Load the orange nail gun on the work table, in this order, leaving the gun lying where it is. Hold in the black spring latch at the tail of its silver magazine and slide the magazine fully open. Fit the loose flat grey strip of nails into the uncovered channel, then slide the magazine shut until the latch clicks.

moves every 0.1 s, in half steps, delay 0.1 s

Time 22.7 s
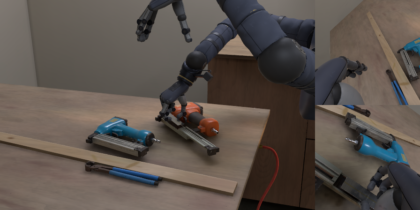C521 R510658616500600500412501453011t518528607i518564608m506545563r490543556l478542550e580585688 L504565532500600500594500467096t515512623i521394624m504394625r487393622l472396602e562566471

hold
R496506500
R494512500
R498512500
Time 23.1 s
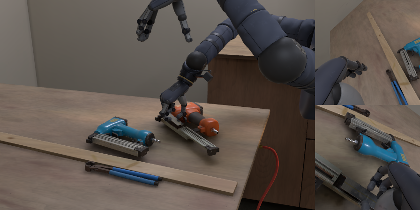C521 R510658616500600500412500453011t518528607i518564608m506545563r490543556l478542550e579585688 L504565532500600500594500467096t515512623i521394624m504394625r487393622l472396602e562566471

R500510500
R500506500
hold
R500500500
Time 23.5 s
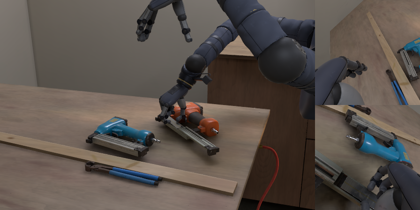C521 R510660616500600500412500453011t518528607i518564608m506545563r490543556l478542550e579587687 L504565532500600500594500467096t515512623i521394624m504394625r487393622l472396602e562566471

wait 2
R500500500t500502499i501496498
Rt499500500i500499500
Rt500498500i500502500
Rt500497500i500503500
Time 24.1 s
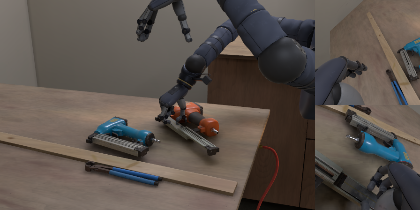C521 R510661616500600500412500453011t518528607i518564608m506545563r490543556l478542550e579587687 L504565532500600500594500467096t515512623i521394624m504394625r487393622l472396602e562566471

Rt500495500i499506500m500500501
Rm500499505r500499502l500499501
Rt499498500m500499506r500498506l501498505
Rm500500506r500498504l501497505
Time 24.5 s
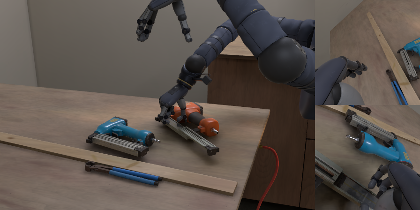C521 R510661616500600500412500453018t518524607i517569608m506544564r490543556l478542551e579587687 L504565532500600500594500467096t515512623i521394624m504394625r487393622l472396602e562566471

R500494500m500500506r500498507l501498506
R500486500m500500505
R500472500m500500504r500499505l500500503
R502458500m500500502r500500502
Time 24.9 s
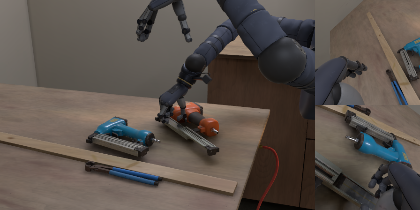C521 R510659616500600500412500453018t517523607i517570608m506544572r490540563l479539557e579586687 L504565532500600500594500467096t515512623i521394624m504394625r487393622l472396602e562566471

R502462500l500500502
Rr500500501
R500496500
hold
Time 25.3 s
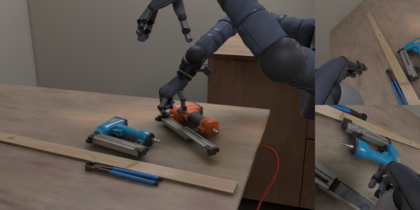C521 R510652616500600500412500453018t517523607i517570608m506544574r490540566l479539559e580582688 L504565532500600500594500467096t515512623i521394624m504394625r487393622l472396602e562566471

R500500500
R507500486t501505500i501494500
R518500461
R529498437
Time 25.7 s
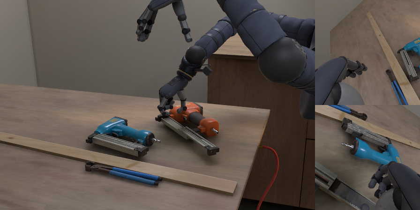C521 R511653614500600500412500453015t517525607i517567608m506544574r490540566l479539560e579582686 L504565532500600500594500467096t515512623i521394624m504394625r487393622l472396602e562566471

R538496418500502500500t500502499i501494499
R542496410i501494500
R544498408t500502500
R544498408t500503500i500495500
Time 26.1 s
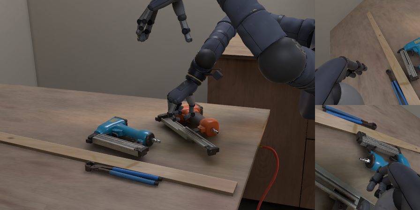C521 R518652599500600500411500454009t518529606i518561608m506544574r490540566l479539560e575581679 L504565532500600500594500467096t515512623i521394624m504394625r487393622l472396602e562566471

R544498408t500504500i500495500e473494435
R544498408500502500500t500504500i500495500e475494429
R544500410t500504500i501495500e475518429
R540502416t500504500i501495499e477550441
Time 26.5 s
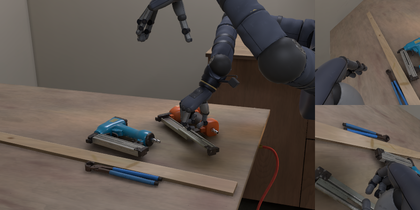C521 R527652578500600500411500454002t518532606i519555608m506544574r490540566l479539560e569580665 L504565532500600500594500467096t515512623i521394624m504394625r487393622l472396602e562566471

R535506428t500504500e482566451
R524506453t500504500e490552466 L500500502e500502500
R511502479t500504500
Rt500504500
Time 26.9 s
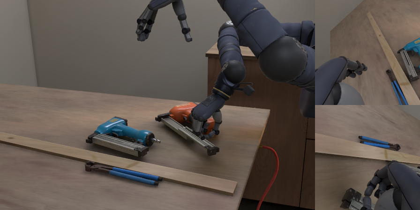C521 R535652563500600500411500455000t518537607i520551608m506544574r490540566l479539560e565591654 L504565532500600500594500467096t515512623i521394624m504394625r487393622l472396602e562565471

Rt500505499
Rt500501499
R507504488t500502498i500497499m500500498r500501498l500501498e498518490
R520508461m500500497r500500497l501500497e497548472
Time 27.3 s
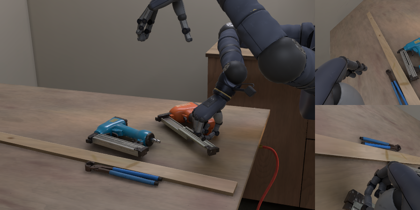C521 R535652563500600500411500455000t517540607i519552608m506544574r490540566l479539560e565592654 L504565532500600500594500467096t515512623i521394624m504394625r487393622l472396602e562566471

R524518451m500500497r500500497l501500497e498566458
R520534461m500500497r500500497l501500498e502568466
R509542484m500500497l500501498e507566486
R496534506r500501498e510556506
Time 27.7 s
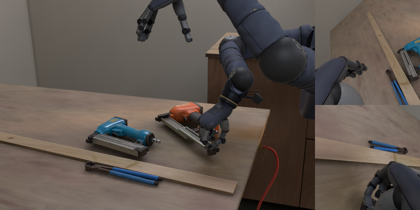C521 R539657554500600500411501455000t517539606i519550608m507544571r490540563l479539557e565604647 L504565532500600500594500467096t515512623i521394624m504394625r487393622l472396602e562566471

R485524529e513550527
R478512545e512532541
R471502561e511510556
R463500574e509484568
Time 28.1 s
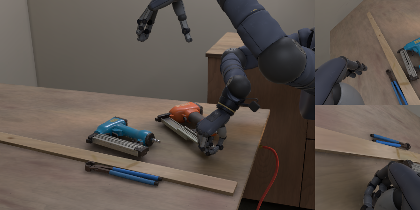C521 R537662559500600500411500455000t518539606i519550608m507544568r490541561l479540555e567614651 L504565532500600500594500467096t515512623i521394624m504394625r487393622l472396602e562566471

R460500582i501499499e511474572
R458500584t500502499e517484569
R463500572e519494559
R474500553e514494541
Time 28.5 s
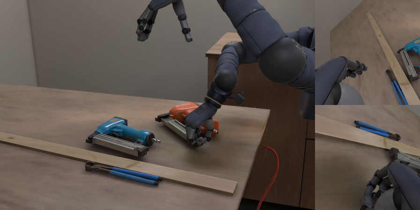C521 R528662575500600500411500455000t518539606i520551608m507544568r490541561l479540555e570611665 L504565532500600500594500467096t515512623i521394624m504394625r487393622l472396602e562566471

R484500535
R487500525
R491502516
R496500508
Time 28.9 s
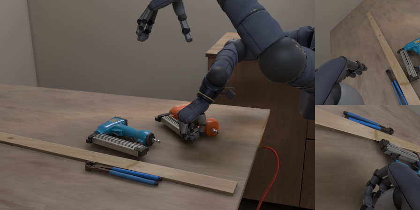C521 R524662584500600500411500455000t518539606i520551608m506544568r490541561l479540555e572610672 L504565532500600500594500467096t515512623i521394624m504394625r487393622l472396602e562566471

Rt499505497i500495497
Rt499509494i501491494m500500498r499501498l500500499
Rt500511493i502490493m500500497r500500497l500501498
Ri502491494
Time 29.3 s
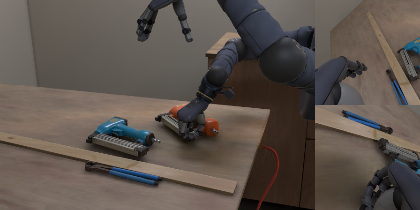C521 R524662584500600500411500455000t519540606i519550607m507544568r490541561l479540555e572610672 L505565532500600500594500467096t515512623i521394624m504394625r487393622l472396602e562566471

R502496496t500507499i501494499m500500499r500500499l500500499
R509486484t499488515i497514516m500500502r500500502l501499502
R511462477t497462520i494545520m500498505r500499506l501498503
R509436484t496452514i496554512m500499507l500499503
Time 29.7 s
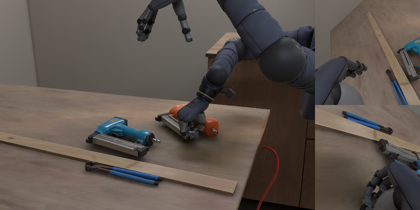C521 R525660583500600500411500455000t518536614i518555617m507544567r490541560l479540554e571608671 L504565533500600500594500467096t515512623i521394624m504394625r487393622l472396602e562566471

R508420502t499462504m500500506r500499504
R511416520t499478497r500500502l500500502
R514418535r500500502
R516422541
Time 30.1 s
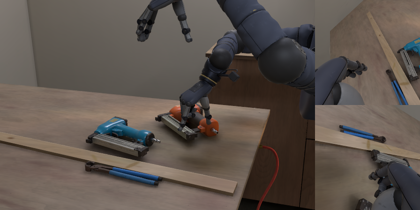C521 R527645583500600500411500455065t516492624i515600625m507543573r490540565l478539557e571600673 L504565532500600500594500467096t515512623i521394624m504394625r487393622l472396602e562566471

R514430541t499499500l500500502
R512442535
R509462524
R504484510
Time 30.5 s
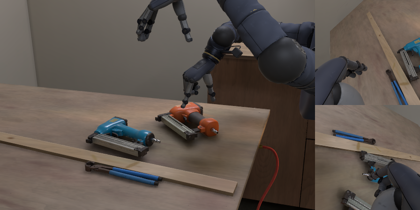C521 R530630592500600500411500455070t515488623i515601625m507543574r490540566l479539559e574592680 L504565532500600500594500467096t515512623i521394624m504394625r487393622l472396602e562566471

hold
hold
hold
hold
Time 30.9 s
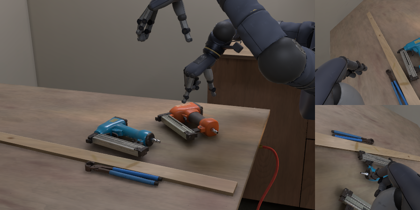C521 R530628593500600500411500455069t515488623i515601625m507543574r490540566l478539560e575591681 L504565532500600500594500467096t515512623i521394624m504394625r487393622l472396602e562566471

hold
hold
hold
hold
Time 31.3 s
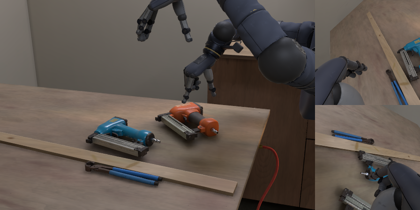C521 R530628593500600500411500455069t515488623i515601625m507543574r490540566l478539560e575591681 L504565532500600500594500467096t515512623i521394624m504394625r487393622l472396602e562566471

hold
hold
hold
hold
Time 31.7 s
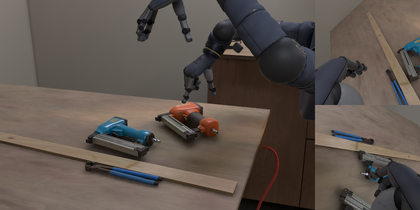C521 R530628593500600500411500455069t515488623i515601625m507543574r490540566l478539560e575591681 L504565532500600500594500467096t515512623i521394624m504394625r487393622l472396602e562566471

done
